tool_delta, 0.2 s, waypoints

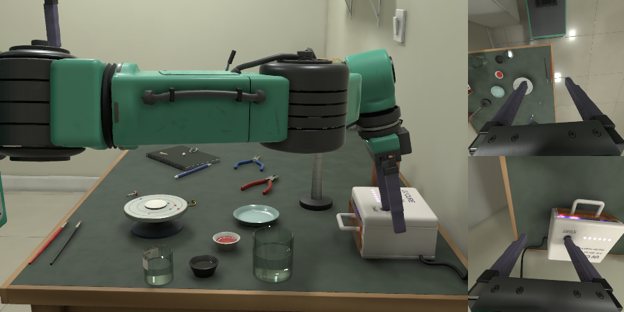R 252 336 793, 22 97 0, 7 -1 100, 80. L -315 97 809, 0 100 0, -100 0 6, 80. Camera 427, 0 29 96, 100 1 0

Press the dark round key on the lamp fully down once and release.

R501500504501500500500 L499499500500500500500
